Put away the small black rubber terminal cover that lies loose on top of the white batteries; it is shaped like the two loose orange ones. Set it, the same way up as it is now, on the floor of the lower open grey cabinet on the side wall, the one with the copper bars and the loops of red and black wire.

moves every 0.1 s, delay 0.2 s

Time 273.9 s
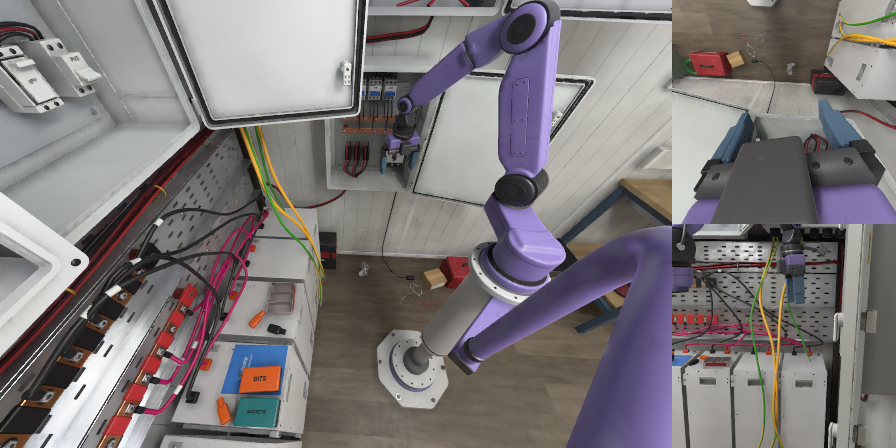C546 R555613422505600508402506483094e584513377

hold
R497501496501501500500
R493504489501502501500
R487507480502504502500
R481509472503506503500
R476511465504507504500
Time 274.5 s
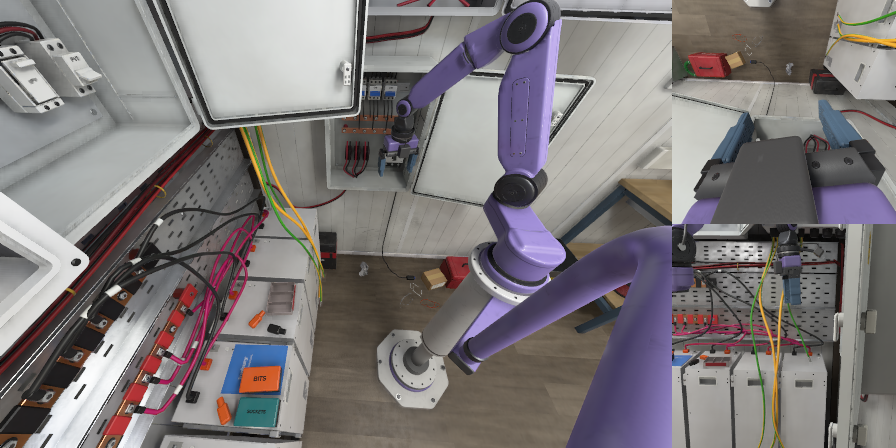C546 R550615415504599510401505488094e583512375

R473512461503508505500
R472513460502510505500
R471514460502511506500
R470515460501511507500
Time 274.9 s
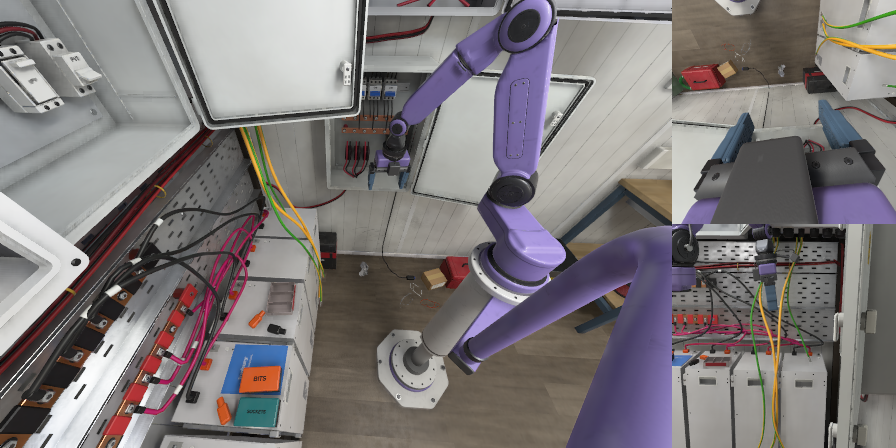C546 R538621398498599515400498502094e576511369

R469515461500512507500
R468515461498513508500
R468515461497514508500
R468516462496514507500
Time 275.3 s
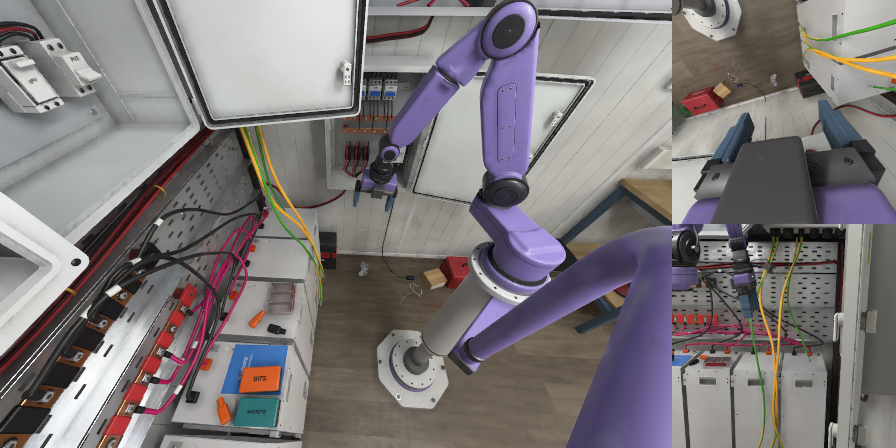C546 R524628380490598515403487520094e564513362

R467517463496515507492
R466518464495516507500e475516485
R466518465494516507487
R466518468493516507500
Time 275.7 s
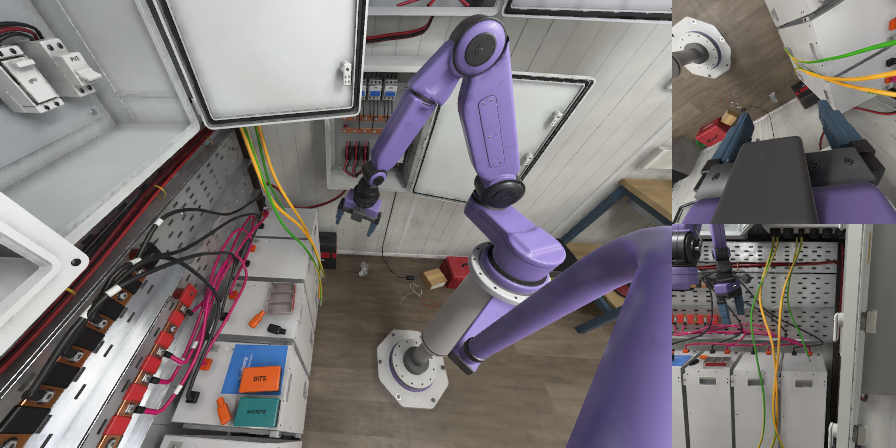C546 R509636364483598512412479543094e551519355

R467518470493516506486
R467519471493516505500
R468519472493516504495
R470520474493516504500
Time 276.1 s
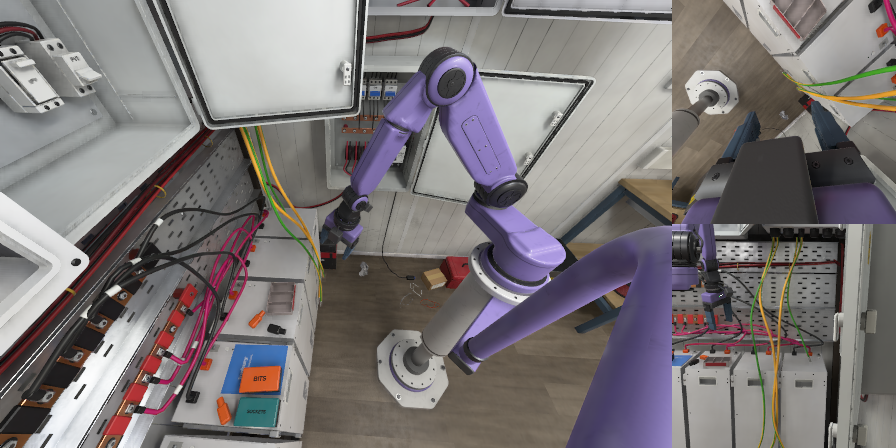C546 R496643352477597508425478562075e540528349

R471520475493516504496
R472520476493516503500
R472521476494516503495
R473522477494516503500
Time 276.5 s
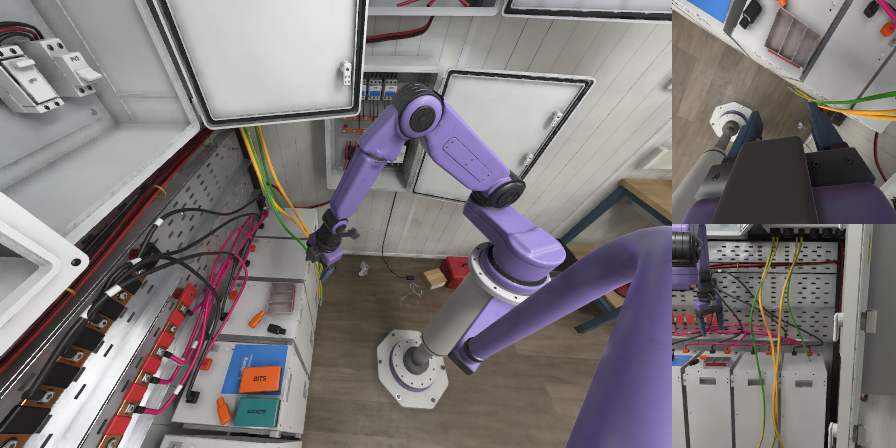C546 R481653339474596503447483583061e530538343

R475521477494516503496
R476521478495517503500
R478522478495517503496
R479522479495517503500
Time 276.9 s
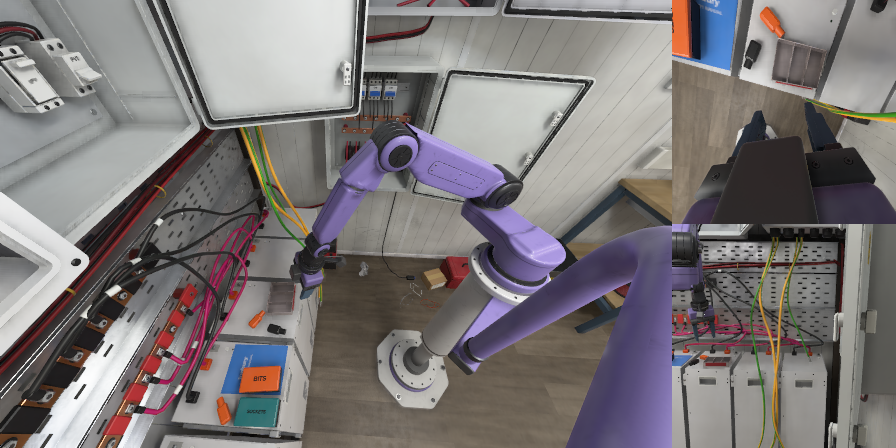C546 R470663329470595503471488595053e524551336

R479521479496517503500
R480521479496517504500
R481522480496517504500
R483522482497516504500
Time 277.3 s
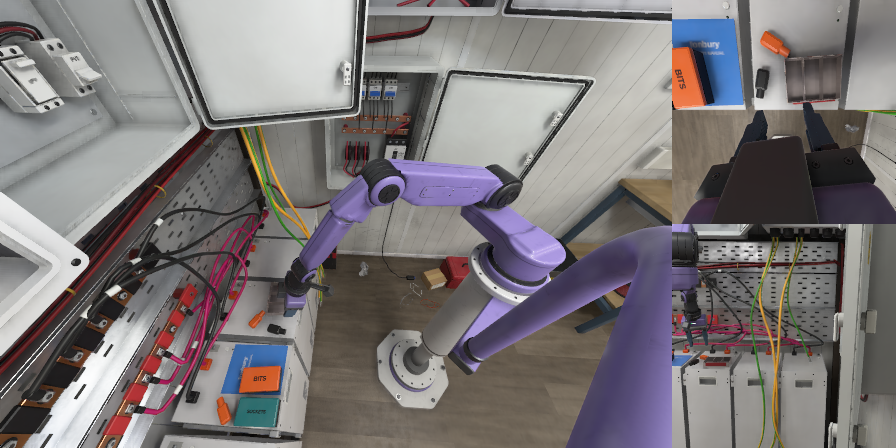C546 R462672321467594505494493600053e520565330

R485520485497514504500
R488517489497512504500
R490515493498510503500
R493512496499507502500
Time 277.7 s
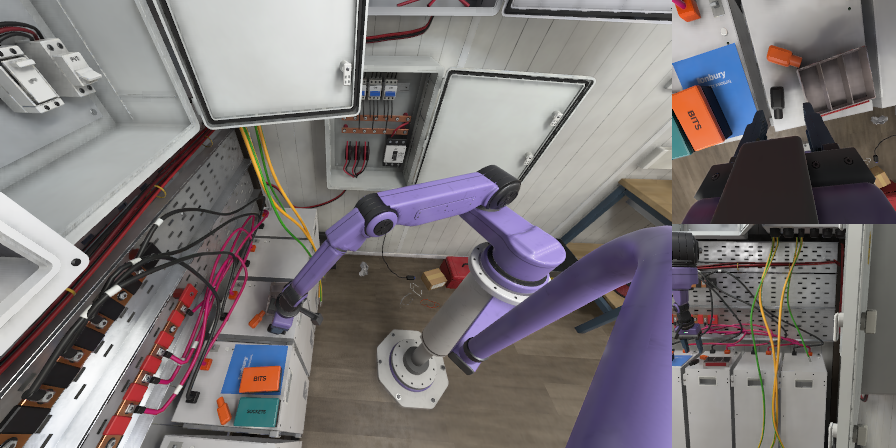C546 R455681314464593508517498599053e519579325

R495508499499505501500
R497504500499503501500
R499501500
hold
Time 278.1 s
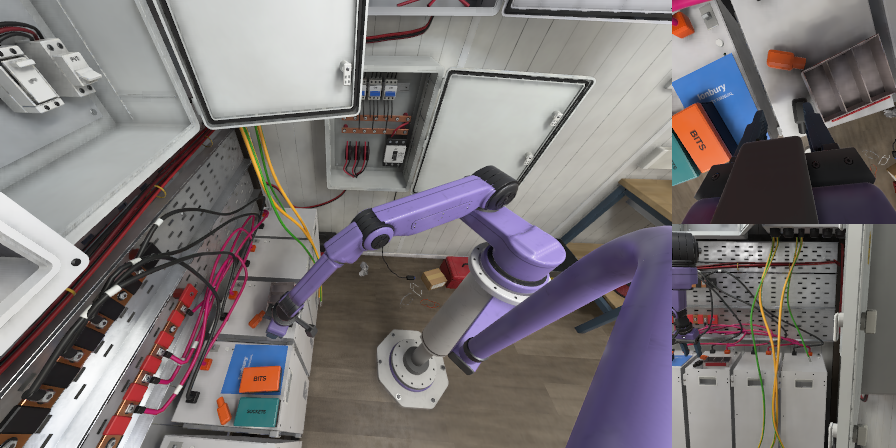C546 R452685313462592510525500597053e519585324

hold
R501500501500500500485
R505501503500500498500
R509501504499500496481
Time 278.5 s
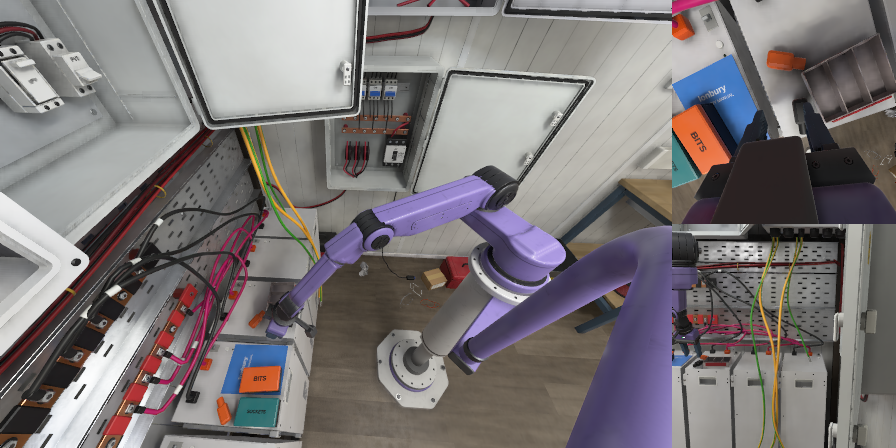C546 R453685313462592510525500597053e519585324

R513502507499500495500
R515503509499500494500
R512502507499500495500
R508501504499500497500
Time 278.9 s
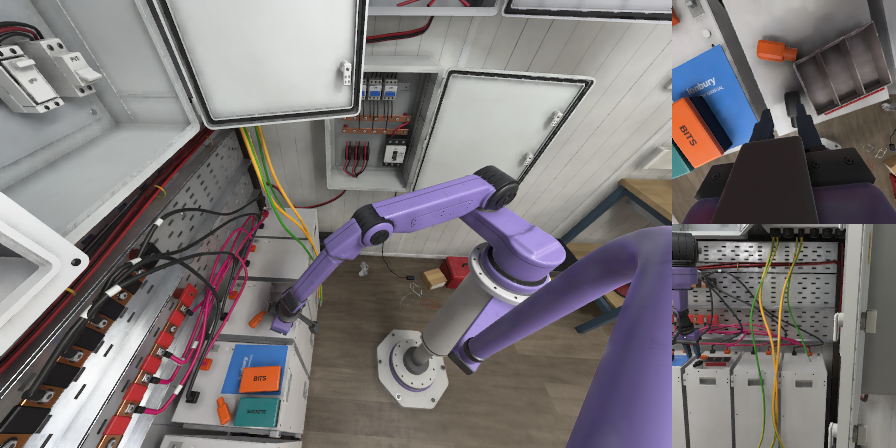C546 R458686316469595508525500597034e518581326

hold
hold
R500500500
hold
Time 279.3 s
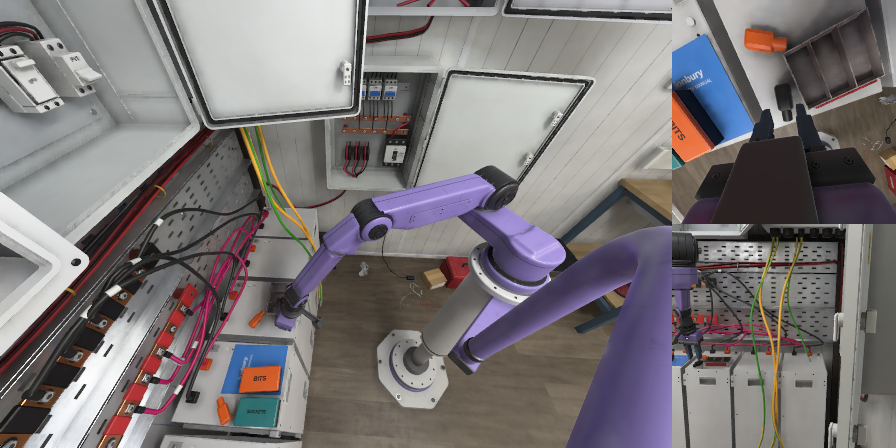C546 R460686317472596508525500597034e518580326

R500501500
R499506500
R497511500500501500500
R496513501
R496512501
R497510501
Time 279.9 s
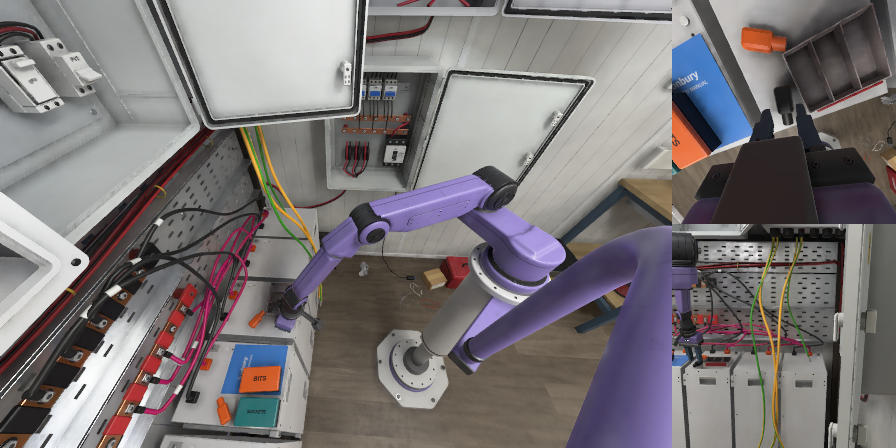C546 R459690317472596508526500596034e517584326

R498506499
R499503501
hold
hold
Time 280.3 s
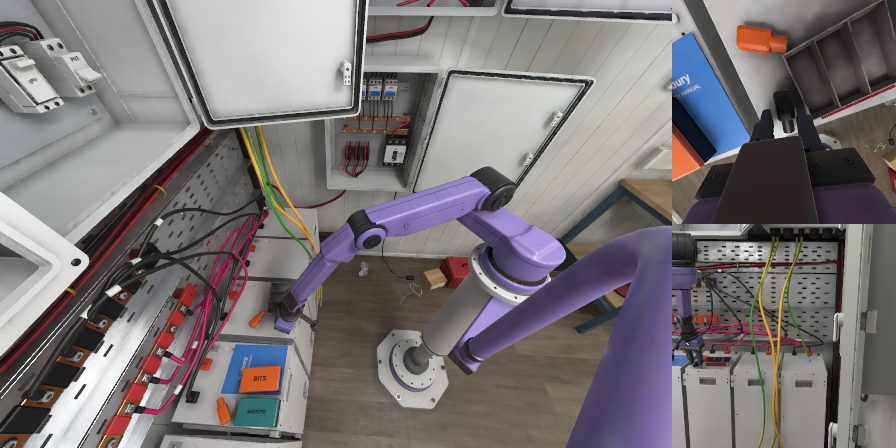C546 R458693317472596508526500596034e516587326

R500500499500500500486
hold
hold
hold
hold
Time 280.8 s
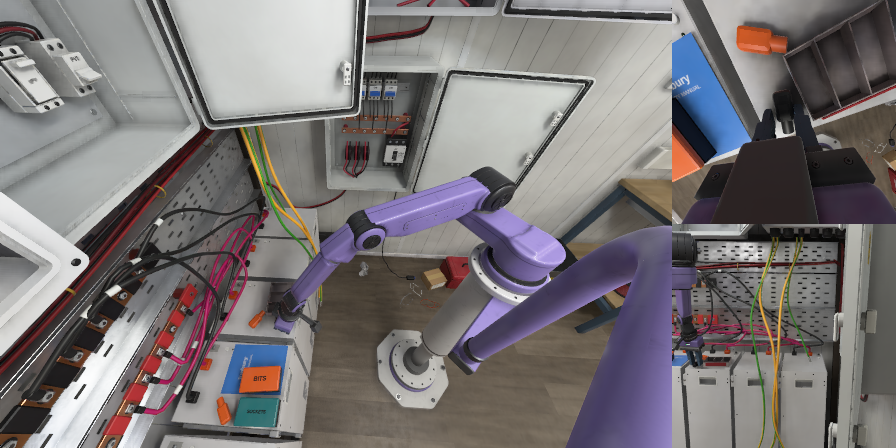C546 R458693317472596508526500596024e516587326

R500496500
R500492500
R500486500e504489502
R501480501e505484502
R500475501e504479502
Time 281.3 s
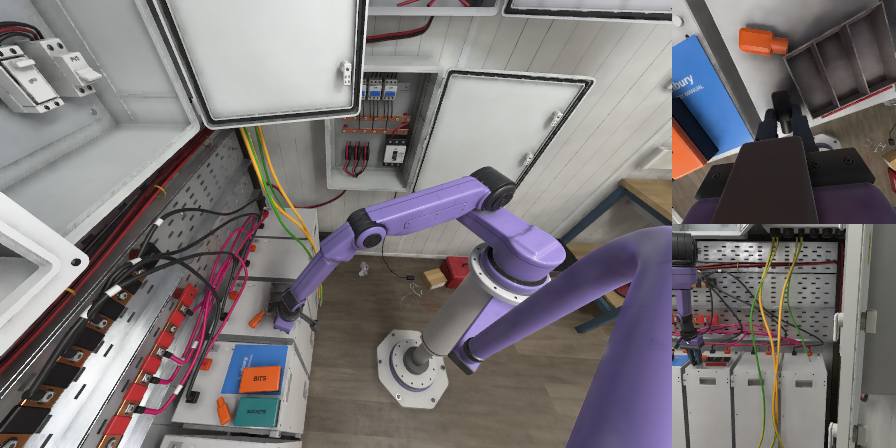C546 R458690317472596508526500596024e516584326

R500474500
R500479499
R500487500
R500494500
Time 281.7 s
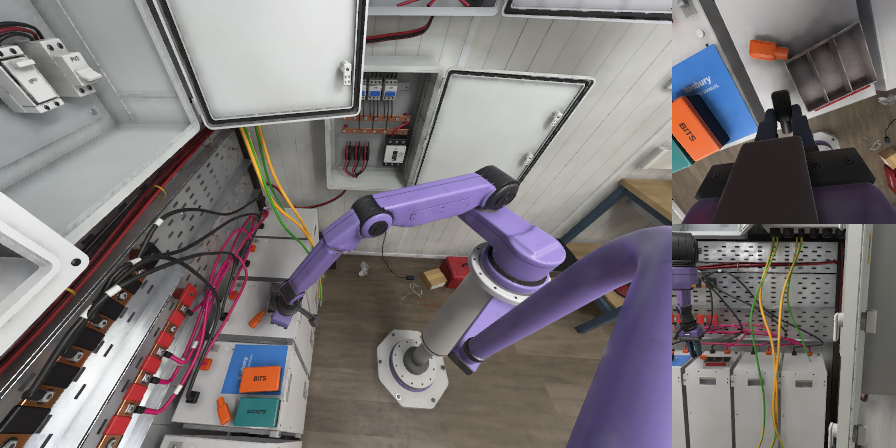C546 R458679317472596508526500596024e518575327

hold
hold
R505496506499501500500
R512491512499503500500
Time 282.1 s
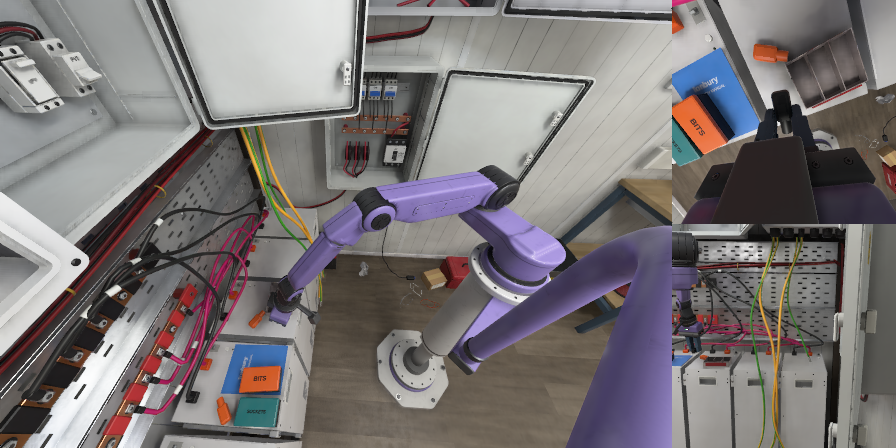C546 R458677317472596508526500596024e518574327

R518487519498504500500
R523484525498505500500
R527481531498506500500
R529480534497507500500
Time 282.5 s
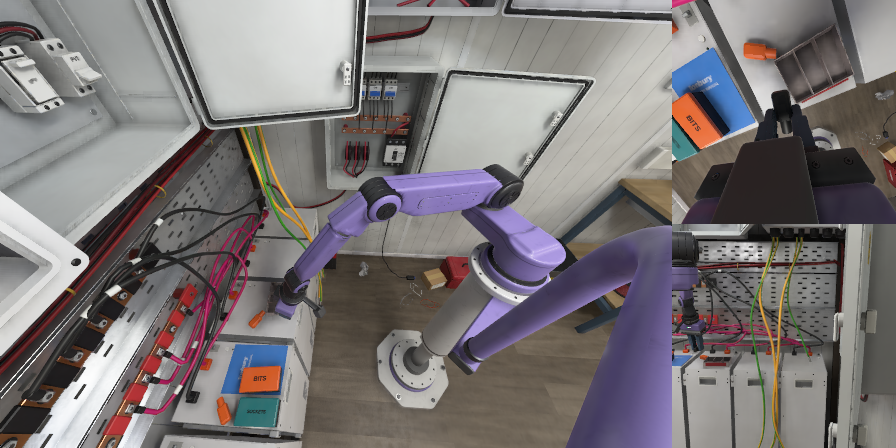C546 R464673324472596507531502595024e523565333

R530482537497508500500
R530483538498508500500
R529485539499508500500
R528487541499509500500
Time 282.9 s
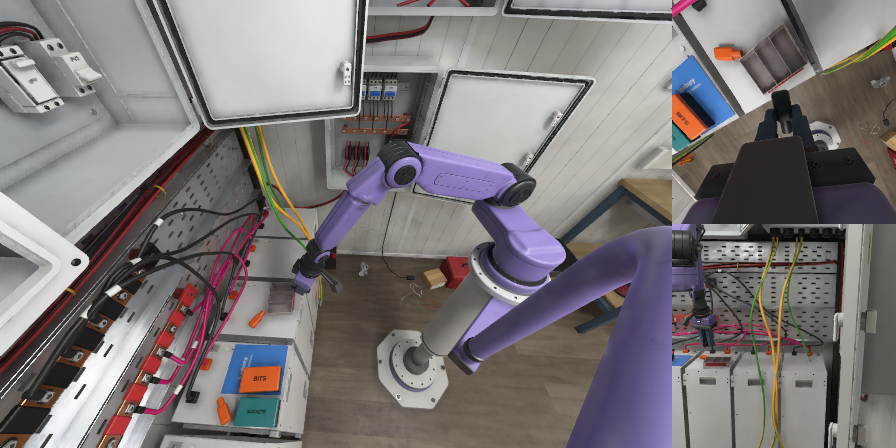C546 R479663341472596506543507590024e533553343

R527488542499509500500
R527489542500509500500
R527491543500510500500
R527493543500511500500e516488524
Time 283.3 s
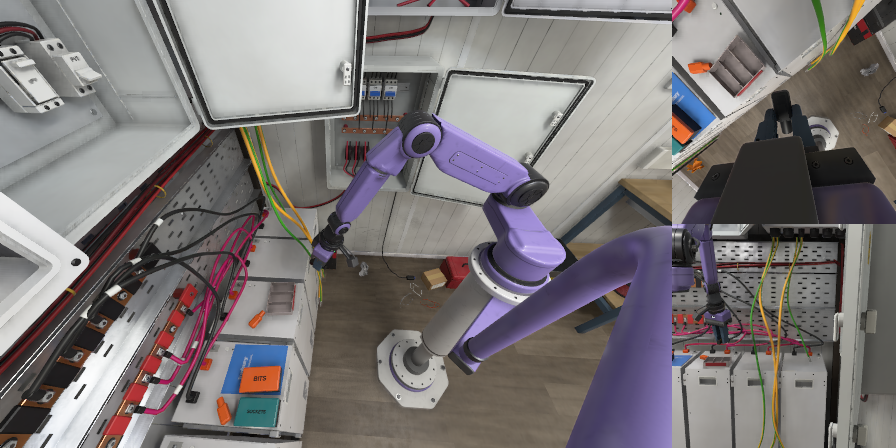C546 R491658360472596509555508583024e542545354

R527493544501511500500e514489525
R526494545501511499500e514490525
R526495545501511499500e513492525
R526495545501512499500e513493526
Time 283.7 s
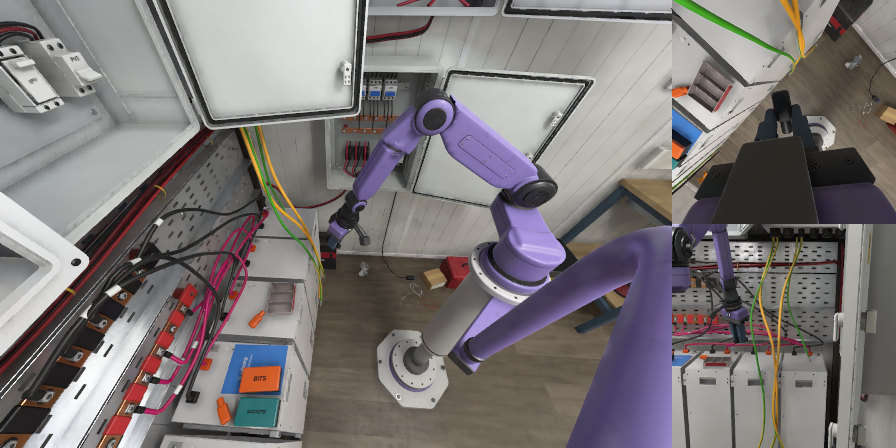C546 R503655380474596514568508573024e549540365

R526496545501512499500e513494525
R526496545501512499500
R525496545501513499500
R526497545501513498500
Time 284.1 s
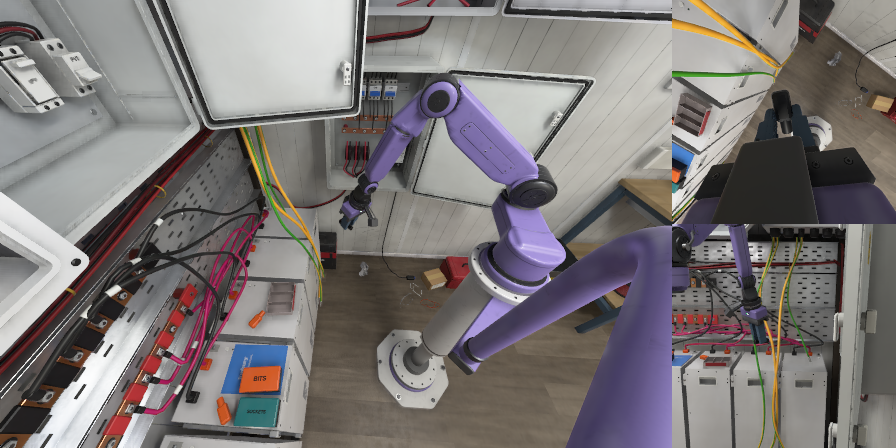C546 R514653397478596518579506561024e555538376

R525497546501514498500
R525497546501514498500e510498525
R525497546501514498500e509499525
R524497546501514499500e511502524
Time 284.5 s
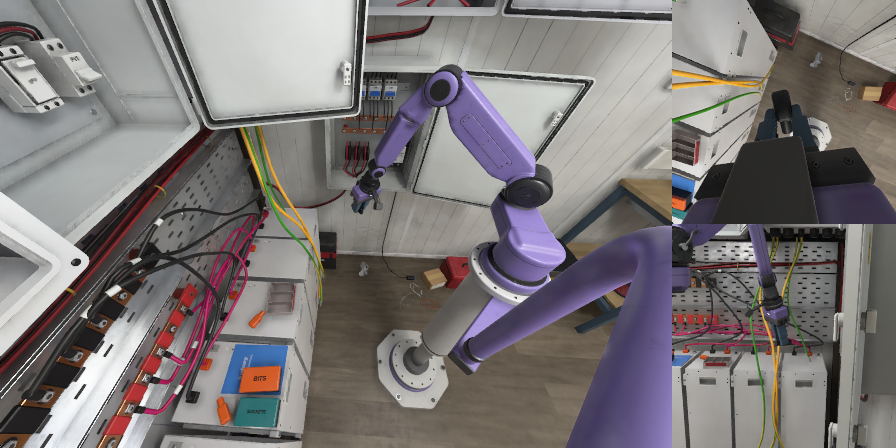C546 R527651420486596524591503541024e560537388

R523498547501515499500e512505523
R523498547501515498500e511507522
R522499547501515499500
R519501547501515499500
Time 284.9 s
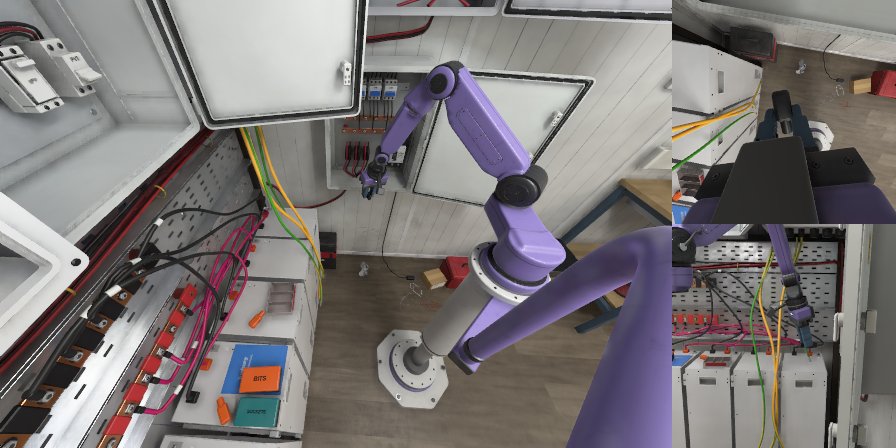C546 R536651438493596527597501522024e565539399

R515503546501515499500
R511504543502513500500
R507507539501508500500
R503510536
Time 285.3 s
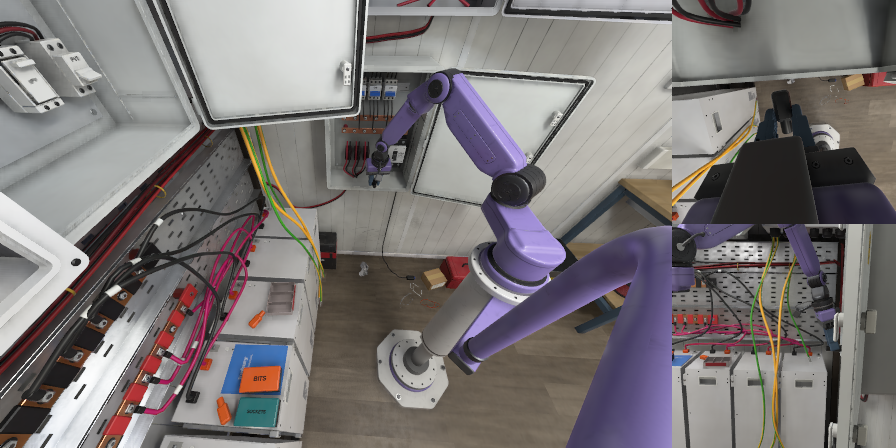C546 R544651459500596528600500500024e568546408

R501515533
R502519530501500500500
R501520522
R501520516
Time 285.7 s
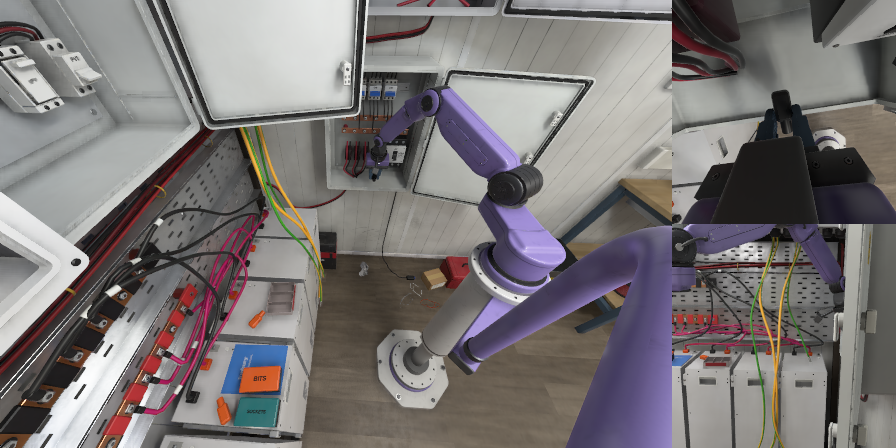C546 R546658476502596529600500495024e568559415

R500517510
R500513505
R500509502
R500506501
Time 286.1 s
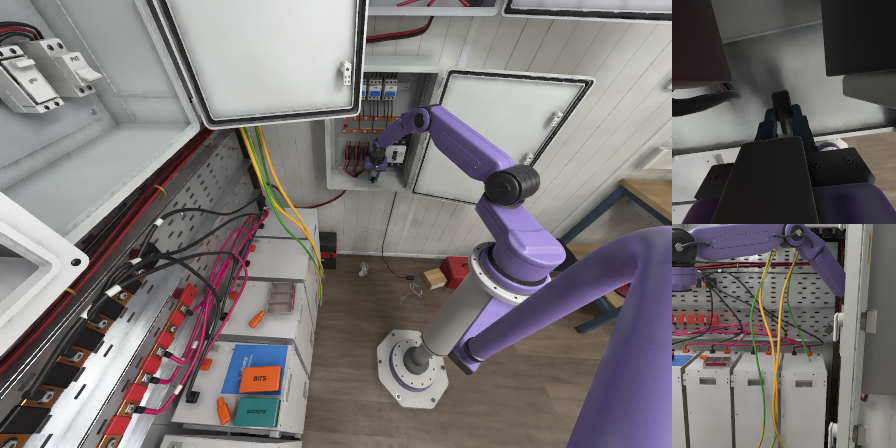C546 R546665481502596529600500495024e568569417

hold
hold
R500500500500500500527
hold
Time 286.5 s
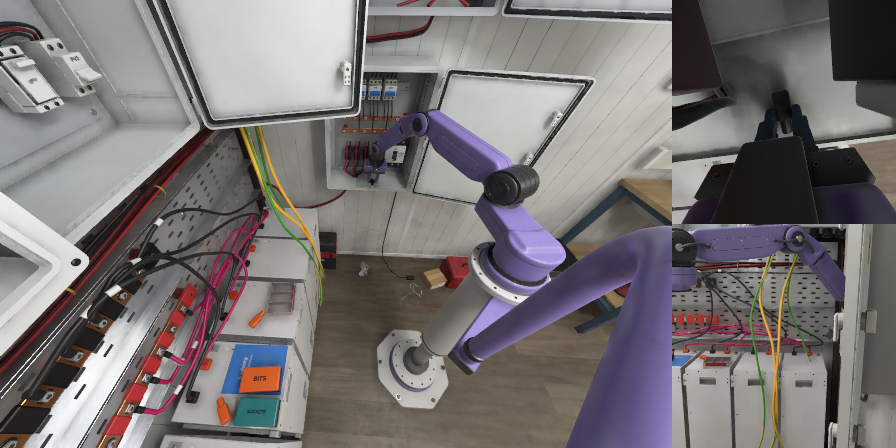C546 R546667481502596529600500495024e568570418

hold
hold
R500499499
R500494497
R500487495
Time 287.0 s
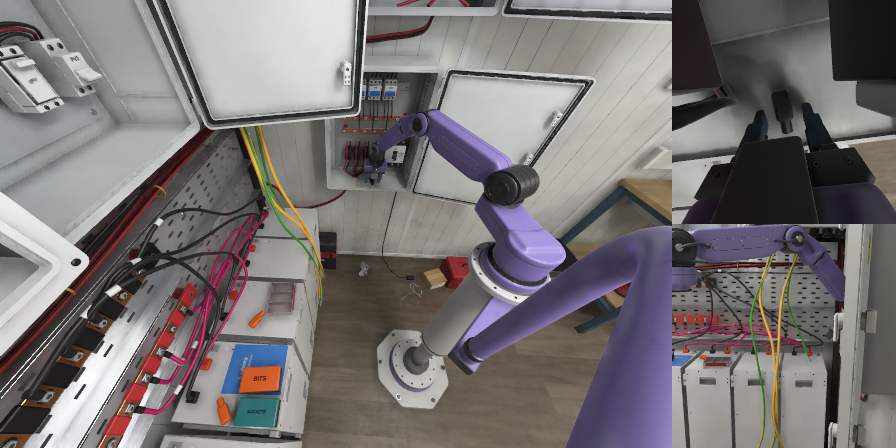C546 R546667481502596529600500495051e568570418

R499478487
R499471479
R498468470
R498470463
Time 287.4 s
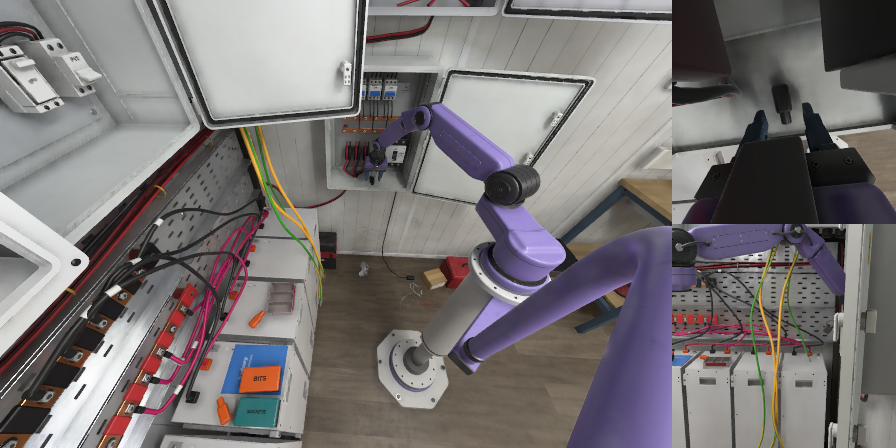C546 R546660477501596530600500495051e568558414

R498476461
R498482464
R498488472e502482484
R499494481
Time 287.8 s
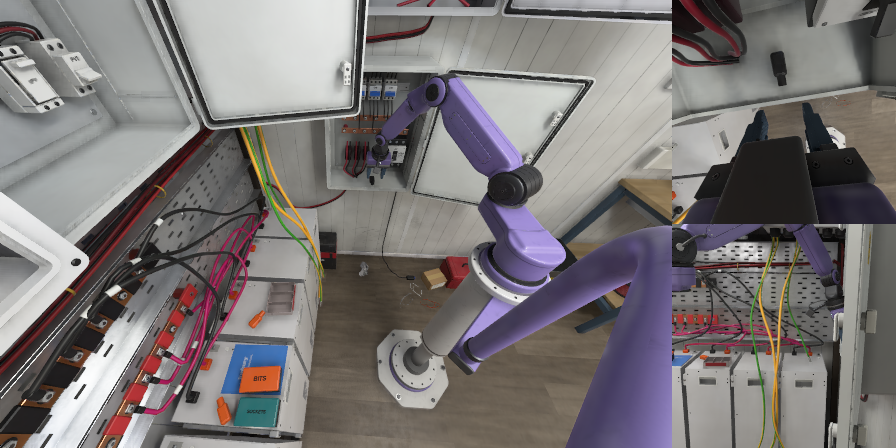C546 R545647459501595530600500495051e568541405

R500498490
R499499497
hold
hold
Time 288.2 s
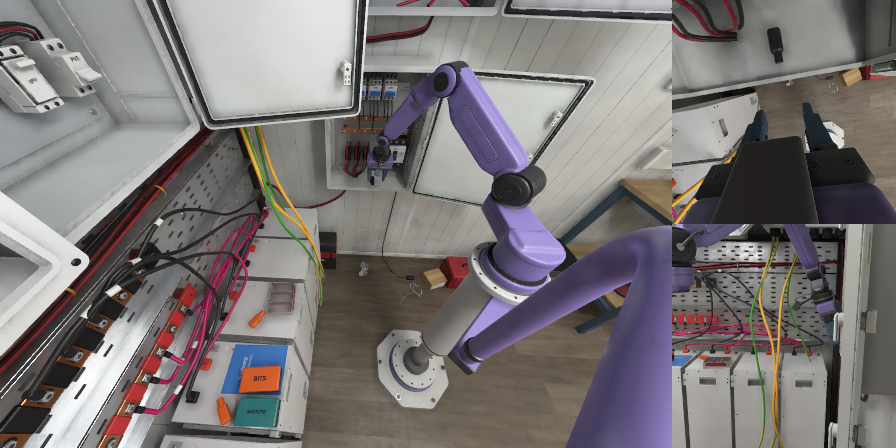C546 R545645454502596530600500495051e569538402

hold
hold
hold
hold
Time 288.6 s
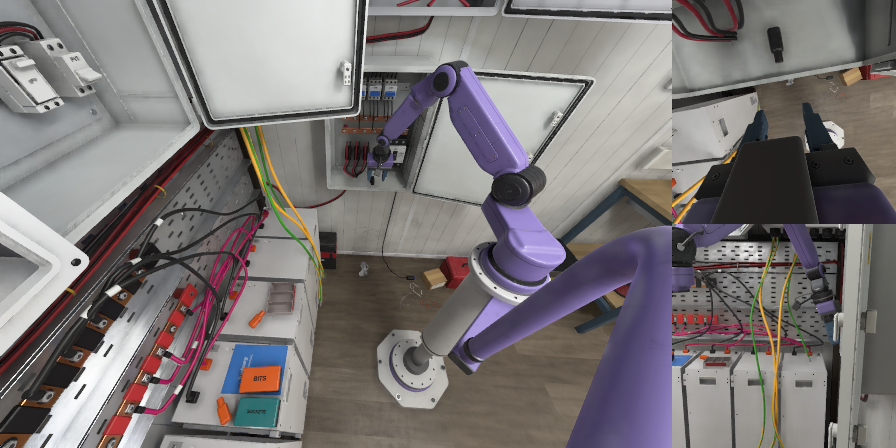C546 R544645454502596529600500495051e568538402

hold
hold
hold
hold
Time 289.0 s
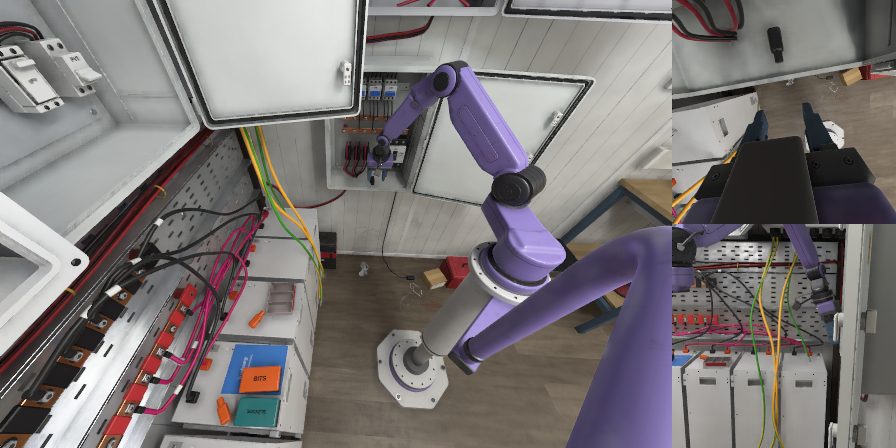C546 R544645454502596529600500495051e568538402

done
